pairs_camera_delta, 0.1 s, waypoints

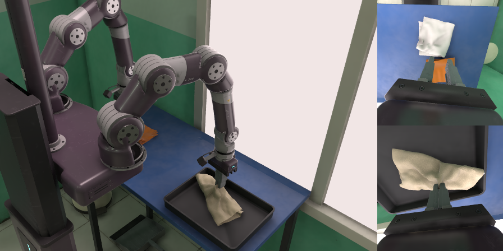R 113 206 1405, -4 83 55, -65 -44 61, 4. L -267 -29 1615, -13 87 47, -60 -45 66, 30. Base. Camera 1041, 1 -82 -58

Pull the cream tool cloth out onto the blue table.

R: position x=+2 y=-11 z=-19 rotation rx=+1.3 ry=+1.3 rz=-0.8 grip=-4 | L: position x=-1 y=+0 z=+1 rotation rx=-0.2 ry=-0.7 rz=+0.1 | base forward=+0 left=+0 turn_left=+0.0
